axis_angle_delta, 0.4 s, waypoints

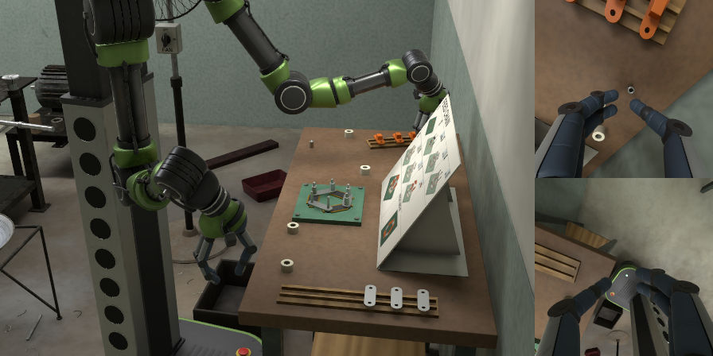R 360 -385 97, 0 0 -100, -77 -64 0, 33, tips 0 -26 145, 12 24 146, -12 24 146. L 633 467 66, -1 -1 -100, 72 69 -1, 15, tips 0 17 145, 12 -16 147, -12 -16 146. Base. Camera 825 -1350 820, -32 84 -44, 94 35 -3

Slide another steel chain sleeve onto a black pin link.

right position: 0.0 0.0 0.0; rotation: 0.99 0.14 0.02 0.1; gripper: 3.2; thumb: 0.0 0.1 0.0; index: 0.0 0.0 0.0; middle: 0.0 0.0 0.0
left position: 0.8 1.3 -0.1; rotation: 0.68 -0.74 0.02 0.4; gripper: 1.6; thumb: 0.0 0.0 0.0; index: 0.0 0.0 0.0; middle: 0.0 -0.1 0.0
